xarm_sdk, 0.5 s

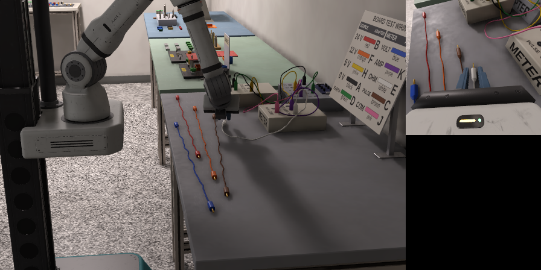R 501 3 35, 20 74 -64, 97 -26 1, 20. Base. Camera 218 -1826 590, 11 94 -32, 99 -12 -1
arm.set_servo_cartesian([500.9, 3.1, 34.7, 179.5, -50.0, 75.5])
arm.set_gripper_position(157)
base.move(0.0, 0.0, 0.0)

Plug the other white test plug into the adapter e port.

arm.set_servo_cartesian([501.2, 3.7, 16.1, 179.4, -49.9, 75.7])
